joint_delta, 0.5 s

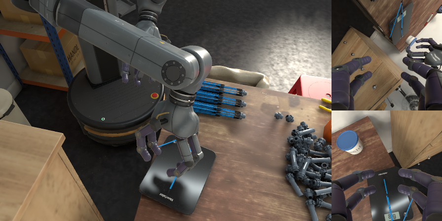R joints 98 12 -111 41 -100 81 12, 848 -177 138, 26 -42 -87, -93 -35 -11, 54, tips 22 -37 162, 22 37 161, -22 37 161, -22 -37 161. L joints 88 46 -95 125 -141 45 97, 571 -98 169, 63 -56 -54, 72 17 67, 79, tips 22 50 176, 22 -49 176, -22 -49 176, -22 49 176. Torso joints 498. Camera 1120 -342 760, -53 33 -78, 52 85 1

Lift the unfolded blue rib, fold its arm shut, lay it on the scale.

R452436479408472460367501t500500500i500500500m500500500r500500500 L492500503503487505512499t500500500i500500500m500500500r500500500
